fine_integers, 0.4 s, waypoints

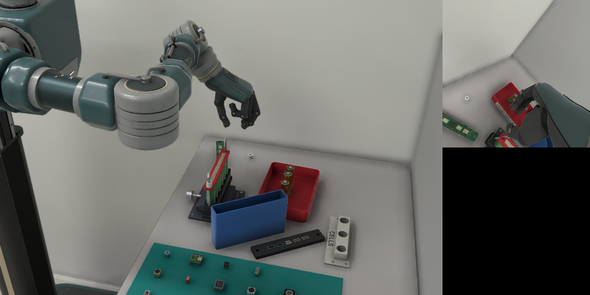R 467 113 974, 1 0 -100, 98 21 1, 24, tips 15 27 124, 24 67 125, 6 66 125, -10 40 66, -21 39 59. Base. Camera 655 -917 1568, -18 83 -54, 98 21 0
46696,11306,97380,19633,24422,132,2428,1484,2727,12420,2381,6662,12539,614,6648,12500,-971,4003,6604,-2130,3921,5940,0,0,0

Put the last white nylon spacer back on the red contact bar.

48185,21062,91407,17793,25847,244,2449,1482,2736,12419,2383,6656,12541,617,6659,12502,-973,4009,6589,-2081,3948,5863,4,13,3
